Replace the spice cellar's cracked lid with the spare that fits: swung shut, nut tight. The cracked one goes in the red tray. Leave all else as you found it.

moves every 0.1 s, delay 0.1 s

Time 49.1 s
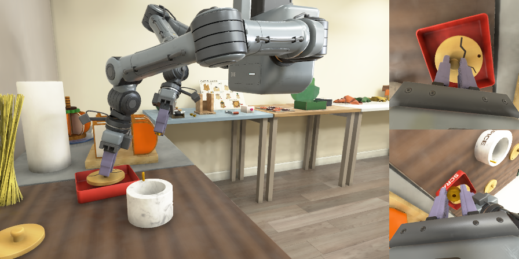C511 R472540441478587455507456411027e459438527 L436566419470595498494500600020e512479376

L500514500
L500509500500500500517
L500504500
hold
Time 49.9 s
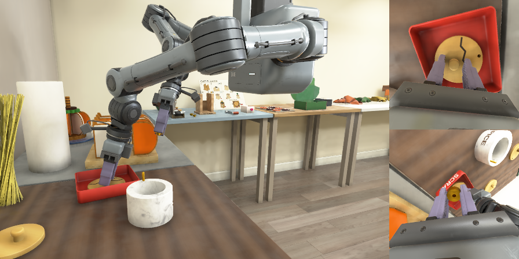C511 R472540441478587455507456411027e459438527 L436571419470595498494500600037e512483377

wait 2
L503492500500500500540
L505483499500500500540
L505478495500500500540
L502478489500499501540
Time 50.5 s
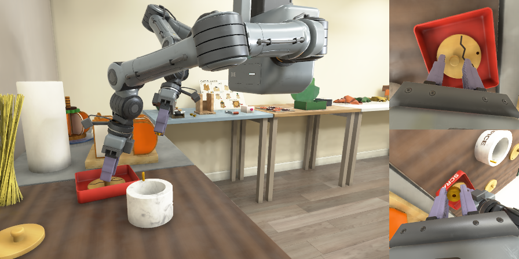C511 R472540441478587455507455411027e459438527 L437566419470595498494500600037e513481376

L495486475500496502540
L488495462500493502537
L484500453499492502500e508495491
L483500451499492503500
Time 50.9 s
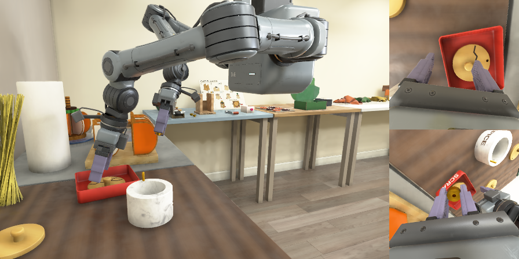C511 R472540441478586455507455411027e459438527 L434562406468594495486500599086e516478371

L483499451500491503500
L483500451500491503500
L482501450499492503500
L483501451498492503500
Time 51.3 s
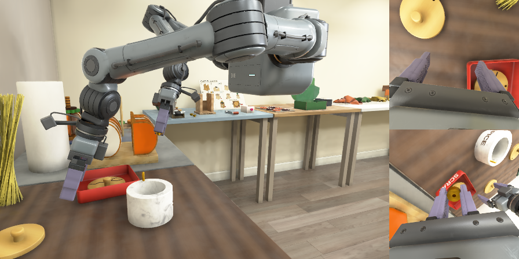C511 R472540441478587455507455411027e460438528 L427562384464593490473500596094e519477369

L484500453499492503500
L485500457499493503500
L488500467499494502500
L492500478499496501500
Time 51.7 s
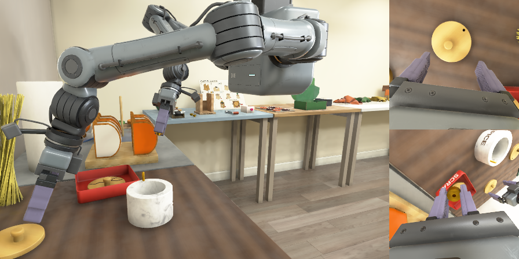C511 R472540441478586455507455411027e460438528 L420562364462591485463500593094e518478370

L496500489
hold
hold
hold
L496507499500499500460
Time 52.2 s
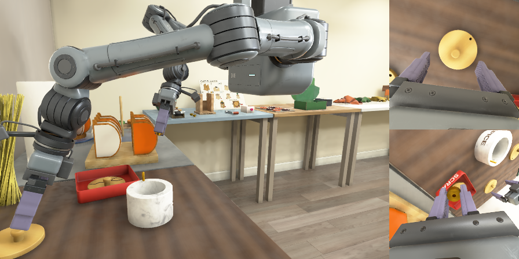C511 R472540441478587455507456411027e460438528 L419562360462591483461500592094e516479371

L491514498500499500460
L490517499500500500460
L491516498
L494515497
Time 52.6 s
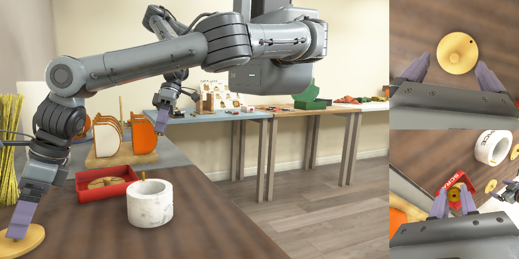C511 R472540441478587455507456411027e460438528 L416567359462591483460500592093e513482375

L495513497500500501460
L497508498500500501460
L498503500500500500460
L499499500500500500465
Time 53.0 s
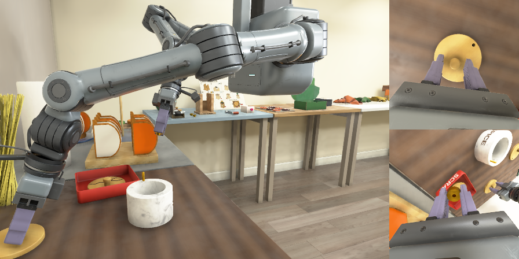C511 R472540441478587455507456411027e460438528 L414572358462591483460500592035e510486379

hold
hold
hold
hold
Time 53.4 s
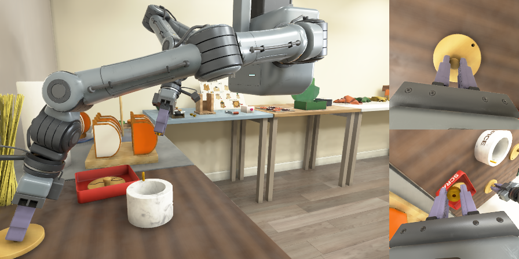C511 R472540441478587455507456411027e459438528 L413572358462591483460500592020e510486380

hold
L501490500
L503481501500501500500
L513477504500505500500
L526476510500510499500
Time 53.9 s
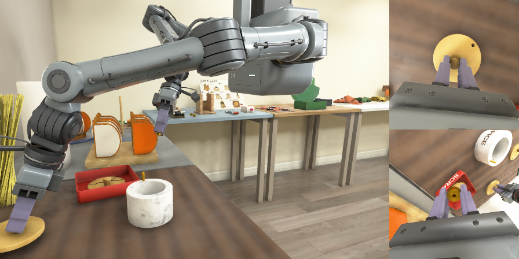C511 R472540441478586455507455411027e459438528 L415567359461591484461500592020e511483377

L536474513500514500500
L541473516500516500500
L542472517501516499500
L542472517501516499500
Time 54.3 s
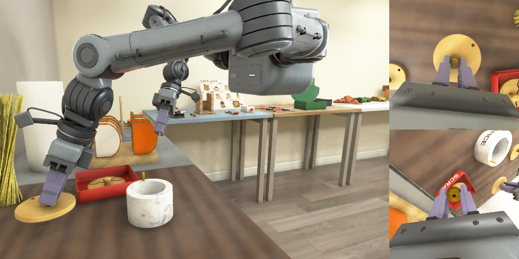C511 R472540441478586455507455411027e459438528 L431555365459591491481501598020e528475361

L542472517501516500500
L543473517500517500500
L544476517500518499500e540487485
L544480517501518499500
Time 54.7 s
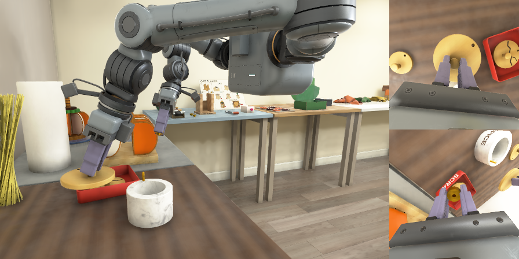C511 R472540441478587455507455411027e459438528 L447544371458591500503501600020e546470352

L546490517501517499500
L547500518501516499500
L541508516501513499500
L531513512500511500500
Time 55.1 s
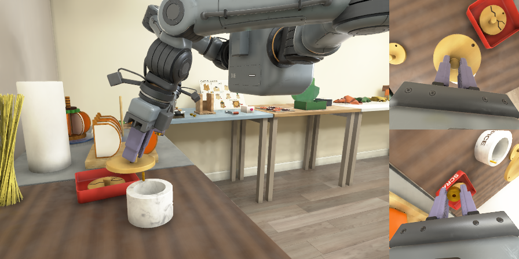C511 R472540441478587455507455411027e459438528 L467539379460591511528500596020e564469347

L517515507
L507515502
L501509500
hold
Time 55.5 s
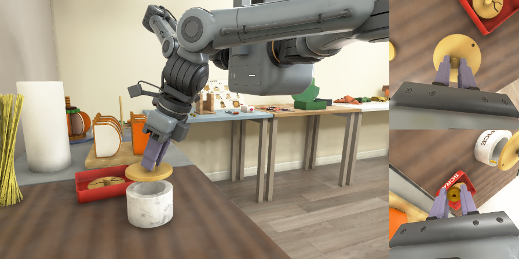C511 R472540441478587455507456411027e460438528 L475545382461591515537500593020e571471346

hold
L500500500
hold
L500502500501501499500
L500504501
L500505501
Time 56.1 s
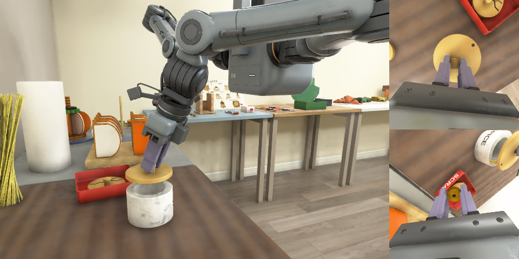C511 R472540441478587455507456411027e460438528 L475546382462591516538499593020e570472346

L500505500
L500505500
L499504500
L499503500
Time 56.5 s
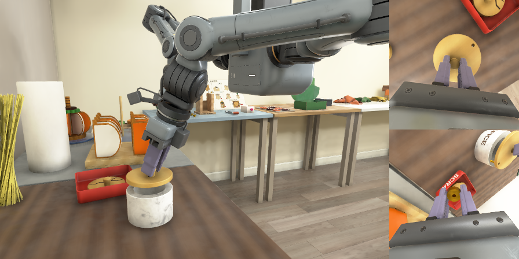C511 R472540441478587455507456411027e460438528 L475549383462591516538499593020e570472346

L500501500
hold
hold
L500503500
L500507500
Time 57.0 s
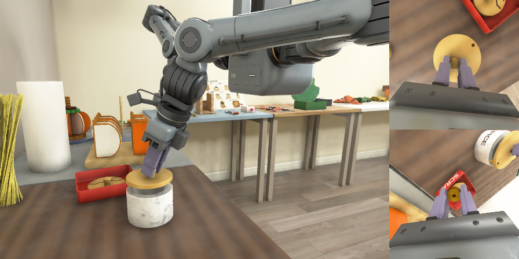C511 R472540441478587455507456411027e460438528 L475549383462591516538499593020e570473346

L500509500
L500509500
L500508500
L500506500500500500517
